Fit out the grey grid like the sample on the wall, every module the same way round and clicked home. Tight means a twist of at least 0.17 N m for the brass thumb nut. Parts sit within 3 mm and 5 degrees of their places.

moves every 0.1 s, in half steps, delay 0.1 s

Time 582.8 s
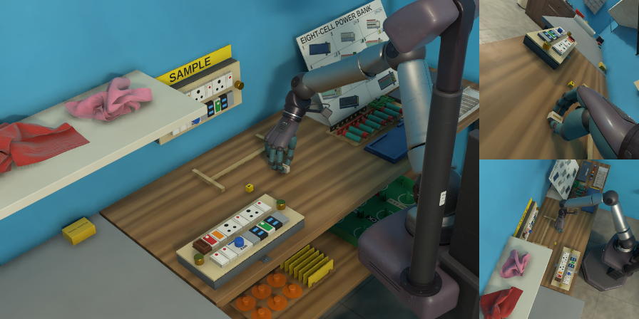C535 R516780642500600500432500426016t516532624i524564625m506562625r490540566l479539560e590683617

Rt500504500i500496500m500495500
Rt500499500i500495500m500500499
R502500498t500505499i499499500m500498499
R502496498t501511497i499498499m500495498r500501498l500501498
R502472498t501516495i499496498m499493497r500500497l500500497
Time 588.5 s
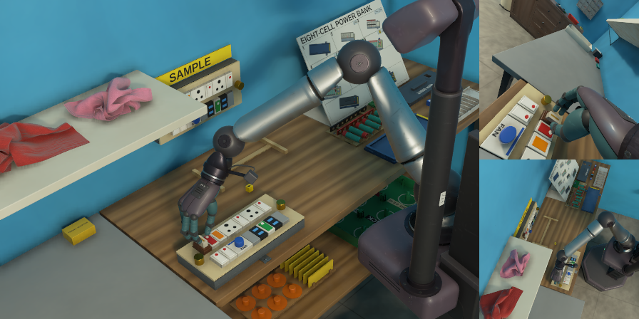C535 R462765554497600499429497430021t515529624i524564625m506565626r490541565l478540558e557671585

R513502509r500499501
R508508504
R504514500
R504520500
R504526500
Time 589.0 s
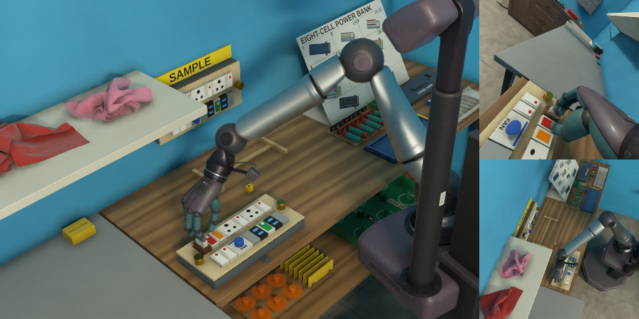C535 R463766556499600500427499432020t515529624i524564625m506565625r490540566l479540559e558670585

R504532502i500502501
R504534502
R506536504i500504502
Rm501504502
Ri500506503m501505502
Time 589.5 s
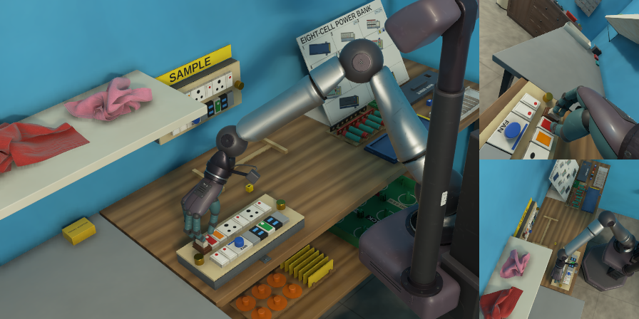C535 R463766555498600499427497432017t515529624i524561624m506562624r490540566l479540559e557671586

R508522506i500507503m501506503
R508510506i500508503m501507503
R506498504i500508503
R502490500i500508502m500506502
R491490488e491494478
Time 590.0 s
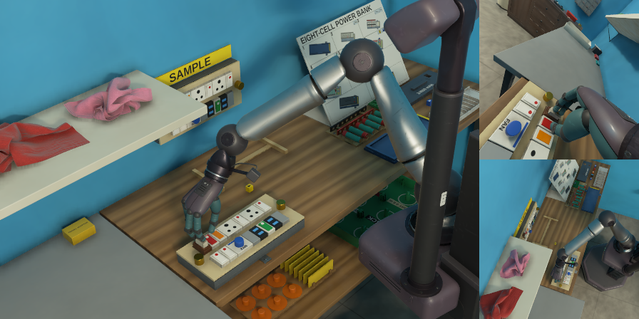C535 R464766556499600499427498432021t515529624i524564625m507565625r490540566l479540559e558671586

R481492479i500503501m500502501
R483496481i500496499m500497499
R491504490i500495499m500496499
R500512496
R502518498i500498499m500498499
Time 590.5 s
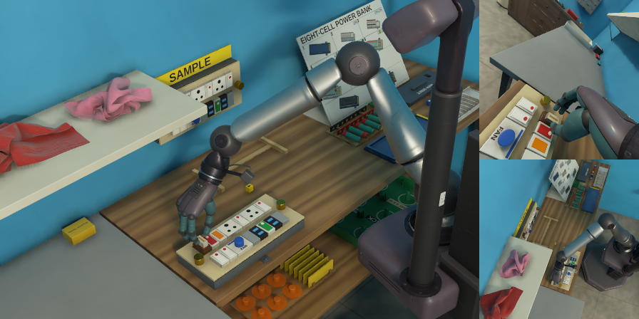C535 R461765553500600500427500432023t515529624i523567626m507567626r490540566l479540559e555671583

R504518498
R502512500
hold
hold
hold
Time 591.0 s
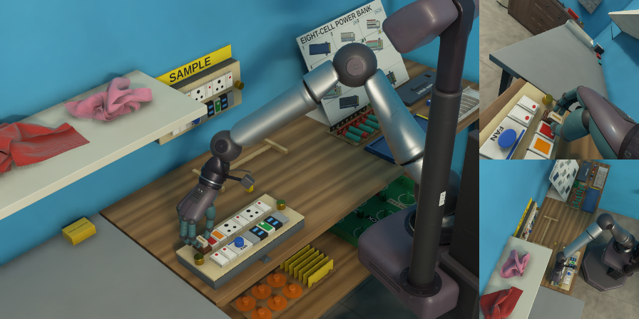C535 R460769553500600500427500432021t515529624i523564625m507565625r490540566l479540559e554672583

Rt500505500i500496500m500495500
hold
Rt500505500i500496500m500495500
Rt500505500i500496500m500495500
Rt500500499i500496500m499500500
Rt500504499i500499500m500498499
